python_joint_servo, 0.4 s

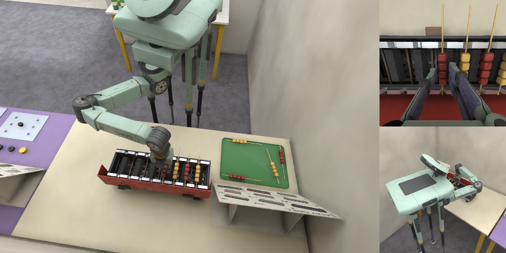R joints 26 102 -77 114 -74 97 -105, 587 233 151, 0 0 -100, -27 96 0, 26. Torso joints 606. Base. Camera 864 457 985, -52 -21 -83, -40 92 2
arm.servo_j([0.455, 1.772, -1.343, 1.997, -1.293, 1.690, -1.835])
arm.gripper.move(0.026)
torso.move(0.606)
base.move(0.000, 0.000, 0.000)

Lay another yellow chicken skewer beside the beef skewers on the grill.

arm.servo_j([0.368, 1.884, -1.269, 1.979, -1.162, 1.707, -1.547])
